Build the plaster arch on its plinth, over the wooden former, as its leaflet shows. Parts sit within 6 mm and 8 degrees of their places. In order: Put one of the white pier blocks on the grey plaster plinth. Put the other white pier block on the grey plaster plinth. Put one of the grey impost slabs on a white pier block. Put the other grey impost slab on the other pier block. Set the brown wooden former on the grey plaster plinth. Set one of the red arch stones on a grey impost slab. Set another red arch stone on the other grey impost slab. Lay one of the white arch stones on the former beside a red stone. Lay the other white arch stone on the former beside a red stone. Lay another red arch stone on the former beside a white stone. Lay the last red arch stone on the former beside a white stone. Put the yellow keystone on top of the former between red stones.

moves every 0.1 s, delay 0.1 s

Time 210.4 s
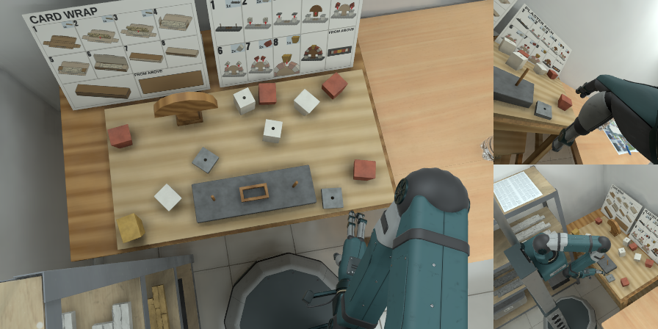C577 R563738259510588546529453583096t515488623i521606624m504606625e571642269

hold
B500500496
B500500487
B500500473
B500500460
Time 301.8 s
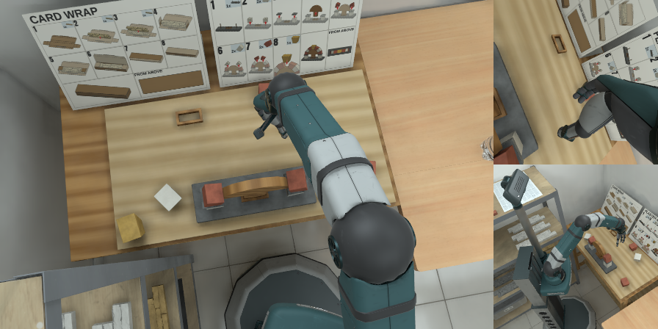C577 R520729329528592471453540579067t515506624i521588625m504588625e539619253

R520510516514534514500
R521511516514533515500
R522512516514532516500
R522513515514531517500
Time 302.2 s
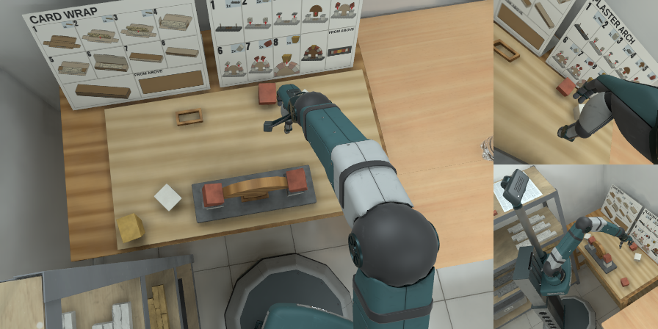C577 R527733336496599484493515599067t515506624i521588625m504588625e545617253

R522514516514530519500
R523515516514529520500
R524517517514528521500
R525519518515527522500
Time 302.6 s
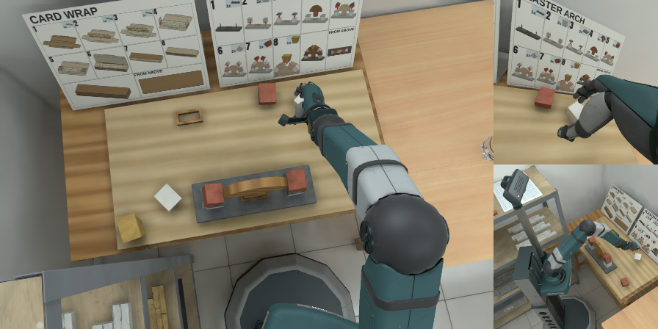C577 R536740345464592516539499592067t515506624i521588625m504588625e551622257

R525520519515524522500
R524521519513521521500
R519521515510515516500
R513520510507509510500
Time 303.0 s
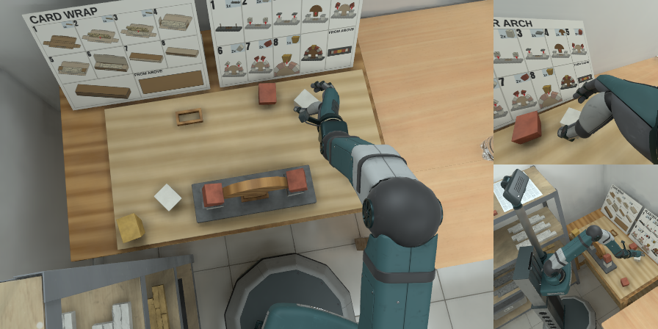C577 R545747354449573545566499575067t515506624i521588625m504588625e555634265

R507513505
R503505501501501501500
R502500500
hold
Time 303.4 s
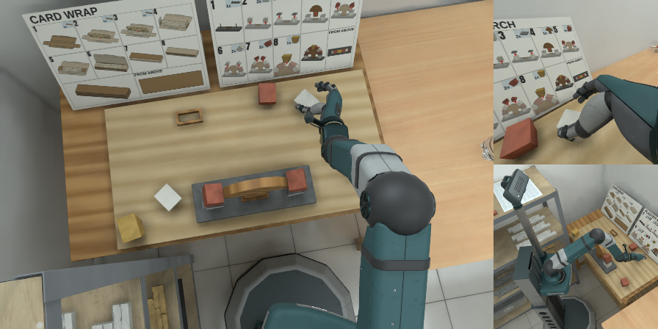C577 R546750356448570549568500573067t515506624i521588625m504588625e556638267

R501502500t500505500i500495500m500495500
R500509500
R500517500t500505500i500495500m500495500
R500522500t500504500i500495500m500495500
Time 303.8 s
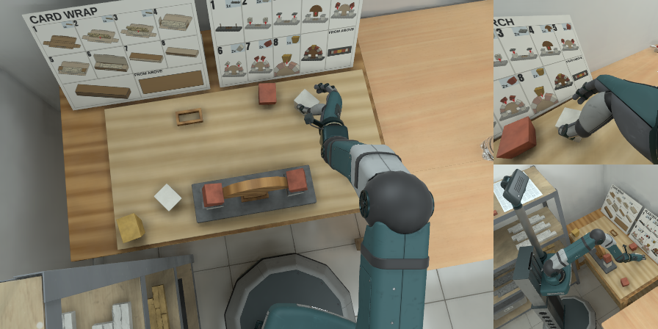C577 R546753356448570549568500573059t515510624i521584625m504584625e556639268

R500522500t500504500i500495500m500495500
R501516500t500504500i500495500m500495500
R501511499t500504500i500495500m500495500
R501506499t500499500i500495500m500495500
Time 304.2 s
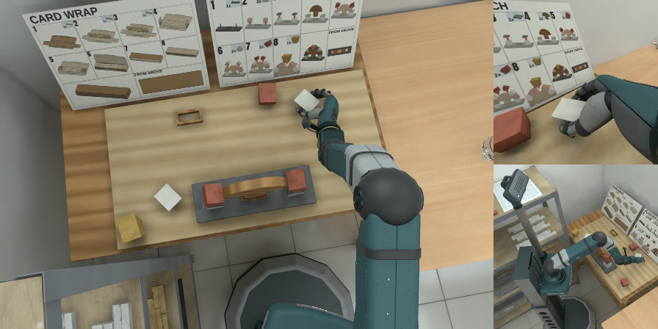C577 R546761356448570549568500573050t515513624i521578625m504578625e556646270

Ri500495500m500495500
Rt500503500i500499500m500499500
R500500500m500501500
hold
R500500500501501501500
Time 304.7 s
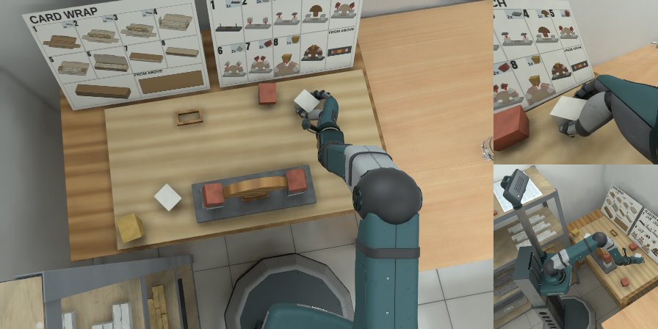C577 R546762356448570549568500573048t515513625i521576626m504577626e556647271

R501501499505503505500
R501503498510506510500
R501504498515508514500
R501504498518507516500t500502500
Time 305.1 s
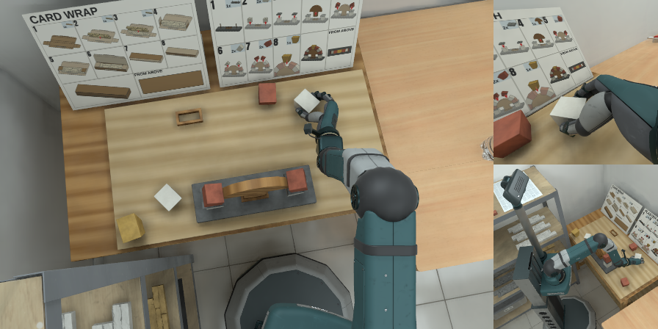C577 R546762356445559559573500569048t515514625i521577626m504577626e556650271

R501503498517506515500
R501503498513504512500
R501502498508502507500
hold
